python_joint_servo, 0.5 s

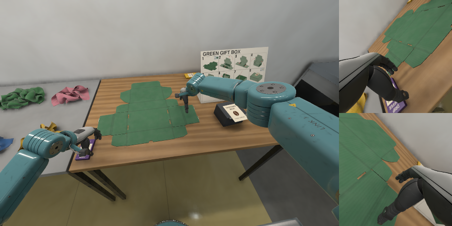R joints 84 15 -103 43 -109 41 -140, 690 -178 832, -7 0 -100, 100 2 -7, 96, tips 15 -12 123, 21 106 124, 4 106 125. L joints 20 39 -20 111 30 -71 20, 491 270 833, 0 0 -100, -98 18 0, 62, tips 15 -8 124, 21 -86 125, 4 -85 125. Torso joints 304. Base. Head -8 47. Camera 148 -12 1359, 67 -10 -73, -15 -99 0
right.servo_j([1.469, 0.267, -1.795, 0.743, -1.895, 0.723, -2.447])
right.gripper.move(0.096)
right.move_thumb(0.015, -0.012, 0.123)
right.move_index(0.021, 0.106, 0.124)
right.move_middle(0.004, 0.106, 0.125)
left.servo_j([0.342, 0.676, -0.348, 1.946, 0.521, -1.233, 0.346])
left.gripper.move(0.062)
left.move_thumb(0.015, -0.008, 0.124)
left.move_index(0.021, -0.086, 0.125)
left.move_middle(0.004, -0.085, 0.125)
torso.move(0.304)
base.move(0.000, 0.000, 0.000)
head.move(-0.148, 0.820)

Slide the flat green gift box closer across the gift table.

right.servo_j([1.468, 0.266, -1.794, 0.739, -1.894, 0.722, -2.450])
left.servo_j([0.688, 0.468, -0.446, 1.523, 0.460, -1.272, 0.315])
left.gripper.move(0.096)
left.move_thumb(0.015, 0.013, 0.123)
left.move_index(0.021, -0.105, 0.124)
left.move_middle(0.004, -0.106, 0.125)
